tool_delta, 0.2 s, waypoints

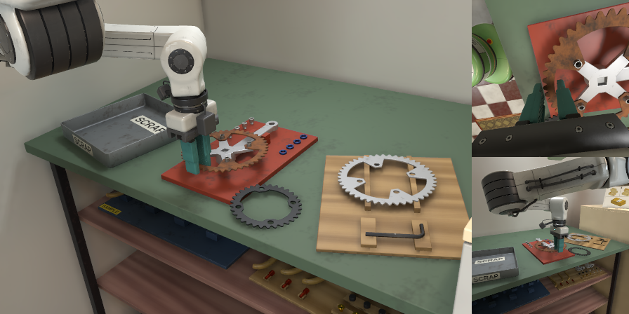R -119 517 920, 0 100 0, 63 1 78, 23. Base. Camera 575, -4 48 87, 100 9 0

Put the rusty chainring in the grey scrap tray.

R500500500500500500477 B500500500
